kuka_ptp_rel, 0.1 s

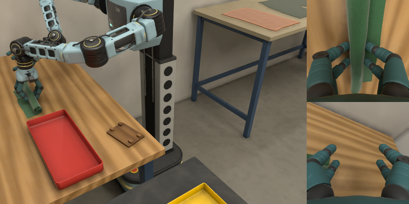R joints 113 25 -135 117 26 -78 -169, 582 -145 110, 90 -19 -39, -1 -91 42, 80, tips 19 -48 131, 19 48 131, -19 48 131, -19 -48 131. L joints 78 10 -81 62 72 -87 -129, 577 37 27, 10 0 -100, 100 0 10, 26, tips 19 21 131, 19 -22 132, -19 -22 131, -19 20 131. Torso joints 678. Base. Camera 706 1212 685, -46 -70 -55, -84 55 0

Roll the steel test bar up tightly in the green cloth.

R: GRIP(80.5)
L: PTP_REL {A1 -0.54, A2 1.24, A3 0.24, A4 3.40, A5 0.67, A6 -1.47, A7 2.10}
L: GRIP(11.6)
